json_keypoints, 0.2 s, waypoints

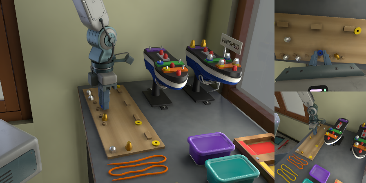R 506 -19 790, 1 0 -100, -49 -87 0, 18. Base. Camera -107 -527 1229, 76 47 -44, 54 -84 3
{"arm": {"points": [504.9, -18.1, 909.8, 515.2, -2.0, 789.8, 496.3, -35.4, 789.8]}, "base": [0.0, 0.0, 0.000]}

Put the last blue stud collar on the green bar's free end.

{"arm": {"points": [506.6, -20.4, 937.7, 512.4, -12.3, 817.7, 502.5, -29.7, 817.7]}, "base": [-0.3, 0.0, 0.000]}
